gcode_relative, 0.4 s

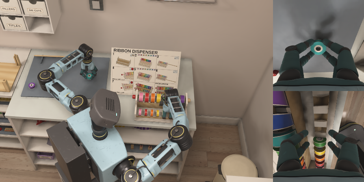R 529 69 64, 13 16 -98, -62 -75 -21, 50, tips 19 -33 131, 19 33 131, -19 35 131, -19 -34 131. L 308 597 39, 0 -1 -100, 77 -64 1, 19, tips 19 17 129, 19 -18 130, -19 -19 130, -19 18 130. Base. Camera -261 -671 1544, 38 51 -77, 81 -58 2

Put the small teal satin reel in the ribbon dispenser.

T1 G91 G1 X-36.8 Y40.2 Z35.2 A6.5 B8.6 C-5.5 S50.4
T2 G91 G1 X8.6 Y-62.7 Z39.1 A-8.8 B-6.6 C-6.5 S4.1
